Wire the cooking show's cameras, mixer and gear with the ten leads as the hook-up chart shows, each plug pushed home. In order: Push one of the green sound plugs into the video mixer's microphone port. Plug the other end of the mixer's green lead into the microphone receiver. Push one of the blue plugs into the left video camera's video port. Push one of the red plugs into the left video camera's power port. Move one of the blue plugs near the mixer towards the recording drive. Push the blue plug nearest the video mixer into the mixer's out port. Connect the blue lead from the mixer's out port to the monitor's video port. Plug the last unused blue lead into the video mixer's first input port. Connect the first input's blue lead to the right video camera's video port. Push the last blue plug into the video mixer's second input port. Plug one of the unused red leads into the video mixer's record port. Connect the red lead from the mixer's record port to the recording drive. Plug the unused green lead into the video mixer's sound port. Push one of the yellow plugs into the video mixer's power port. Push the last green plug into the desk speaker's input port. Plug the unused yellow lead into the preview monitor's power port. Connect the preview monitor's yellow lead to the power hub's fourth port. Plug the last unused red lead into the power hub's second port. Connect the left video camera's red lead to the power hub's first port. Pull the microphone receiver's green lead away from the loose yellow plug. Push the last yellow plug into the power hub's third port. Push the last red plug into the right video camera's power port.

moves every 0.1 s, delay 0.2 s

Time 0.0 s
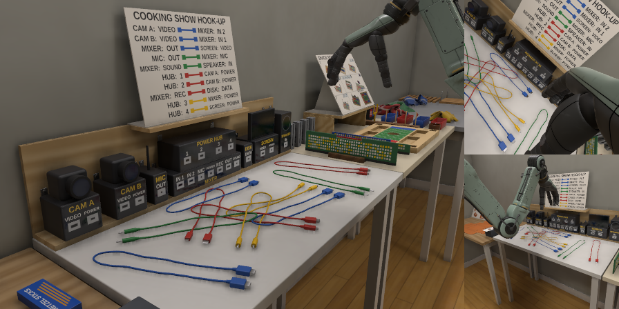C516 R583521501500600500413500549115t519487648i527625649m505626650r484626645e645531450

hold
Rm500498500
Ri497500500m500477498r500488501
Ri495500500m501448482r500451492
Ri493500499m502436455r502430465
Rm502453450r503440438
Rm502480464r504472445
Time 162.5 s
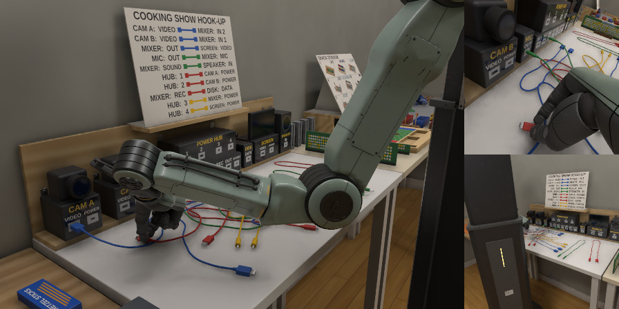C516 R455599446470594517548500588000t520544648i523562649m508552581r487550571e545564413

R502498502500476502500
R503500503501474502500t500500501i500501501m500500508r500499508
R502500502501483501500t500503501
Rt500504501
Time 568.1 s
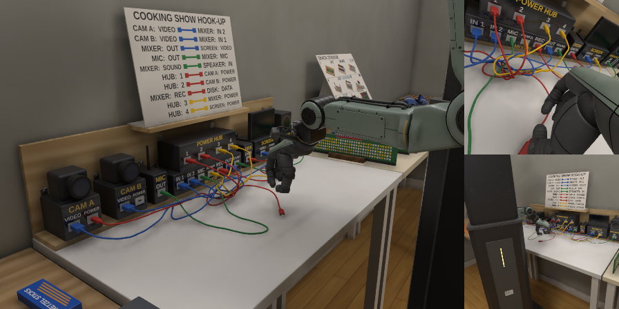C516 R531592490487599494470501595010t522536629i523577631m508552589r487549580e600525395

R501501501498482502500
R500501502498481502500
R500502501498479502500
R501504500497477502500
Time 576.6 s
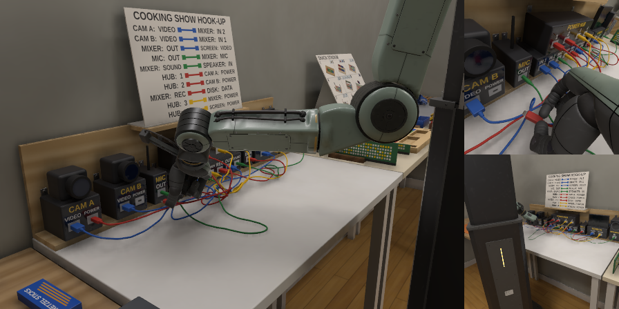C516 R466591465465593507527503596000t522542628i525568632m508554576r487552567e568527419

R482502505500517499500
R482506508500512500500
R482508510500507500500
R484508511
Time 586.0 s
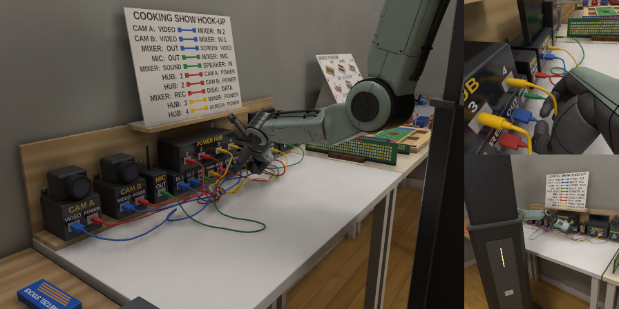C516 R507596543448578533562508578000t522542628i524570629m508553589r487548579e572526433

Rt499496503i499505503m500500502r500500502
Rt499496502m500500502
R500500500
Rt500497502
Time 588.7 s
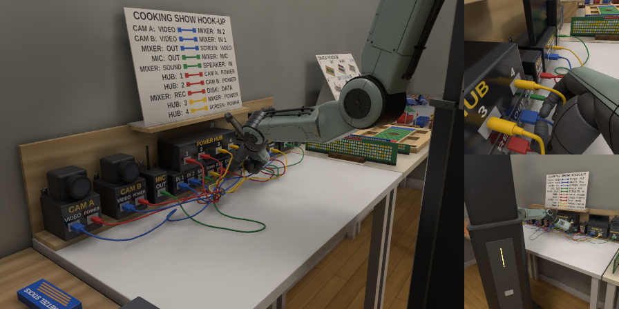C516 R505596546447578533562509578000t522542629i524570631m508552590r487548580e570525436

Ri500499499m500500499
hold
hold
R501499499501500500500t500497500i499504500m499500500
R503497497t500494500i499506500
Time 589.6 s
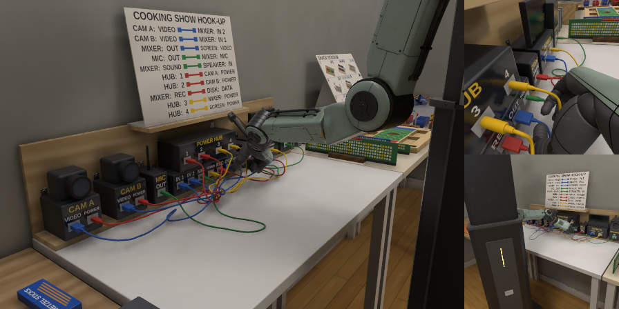C516 R507594544447578534561508579008t522537629i524575630m507552589r487548580e572526434

R511494489
R512495487
R513496486501500499500
R513496486
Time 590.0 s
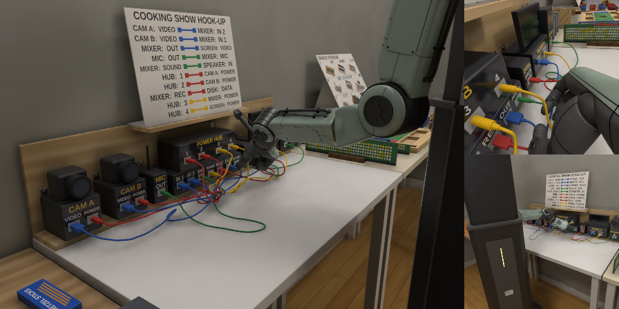C516 R512591539447578535561506579008t522537629i524576630m508552589r487548580e576527428

R514496487
R515496487
R512497489
R508498493
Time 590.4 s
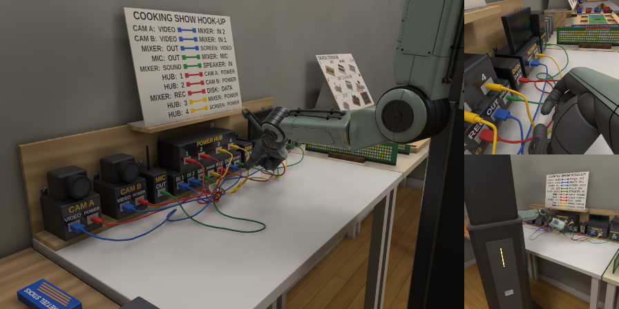C516 R518589533448578536561505579008t522537629i524576630m508552589r487548580e582528421

R504499496
R501500499
hold
hold
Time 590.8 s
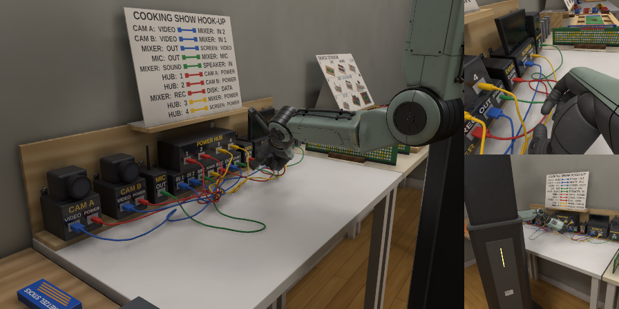C516 R521588530448578536561505579008t522537629i524576630m508552589r487548580e585528416

R503496497t500498500i500502500
R507490494t500495500i499505500
R512482489499501499500t500492500i499508500
R515475486498501498500t500490500i499510500
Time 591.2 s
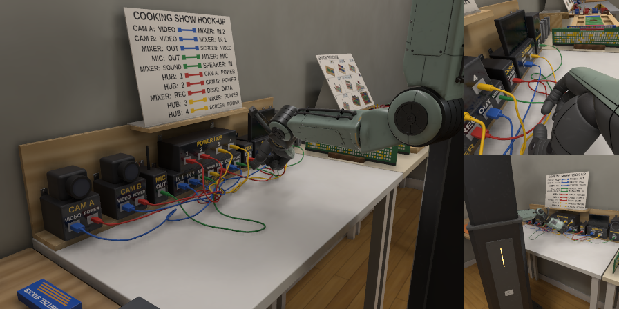C516 R522587529448578536561505579010t522536629i523577630m508552589r487548580e586528416

R517470485498500497500t499489502i498510501
R518467485498500497500
R518465485498500496500i499504501
R518466486498499496500t500499500
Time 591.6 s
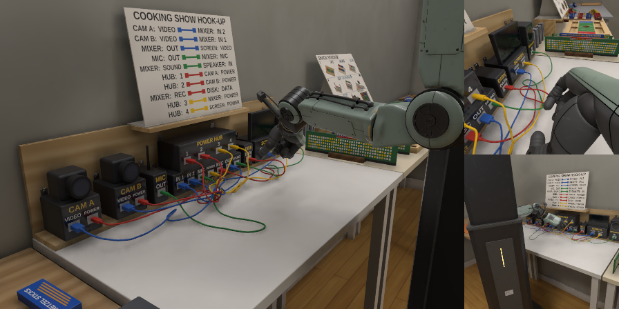C516 R529575523451580534562505578028t522524630i522589631m508552589r487548580e591528409

R514473489499499497500
R509482492499500498500
R504491496
hold
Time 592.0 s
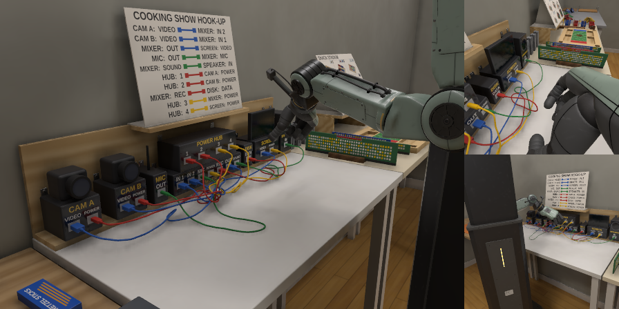C516 R536562517455583532562503578031t521522630i521591632m508552589r487548580e595527403

hold
hold
hold
hold
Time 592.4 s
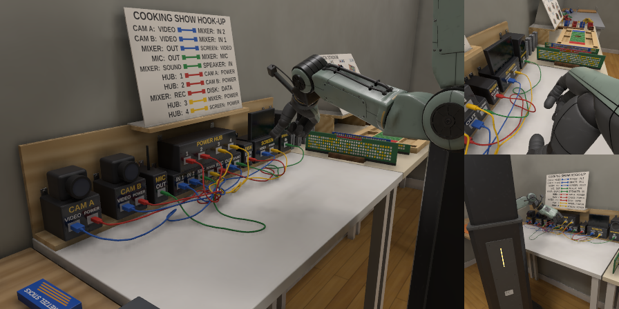C516 R537561517455584532562503578031t522522630i521591632m508552589r487548580e595527402

hold
hold
hold
hold
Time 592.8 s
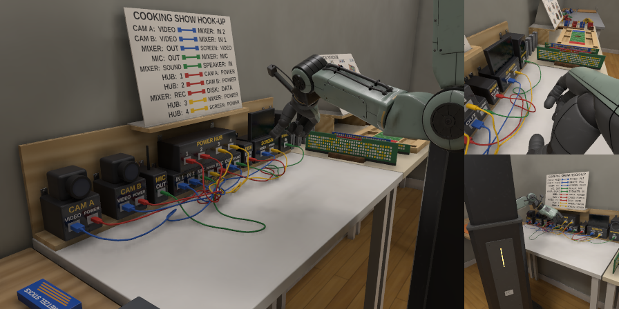C516 R537561517455584532562503578031t521522630i521591632m508552589r487548580e595527403

hold
hold
hold
hold
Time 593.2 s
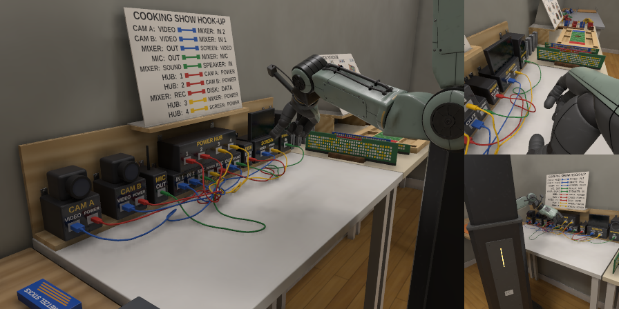C516 R537561517455584532562503578031t521522630i521591632m508552589r487548580e595527403

done
